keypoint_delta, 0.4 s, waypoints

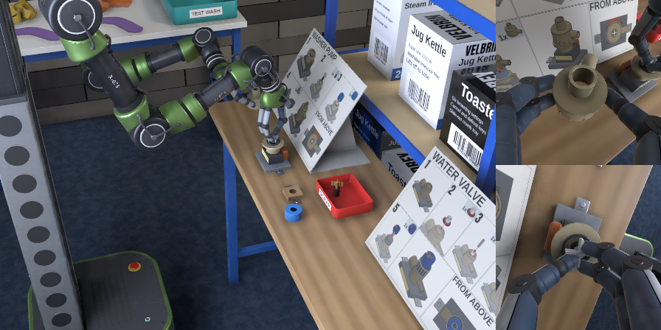R 63 962 1509, -3 97 -23, -75 -17 -64, 0, tips 0 -8 145, 12 11 147, -12 5 145. L 12 927 1666, 77 59 -25, -31 0 -95, 48, tips 0 34 145, 12 -31 146, -12 -31 146. Base. Camera 1904, -1 58 82, 100 1 0

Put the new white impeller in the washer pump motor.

R500500500507501507492498494t500492500i500508500m500509501 L500500500505500514495500486t500468490i500527491m500526492 B500500500
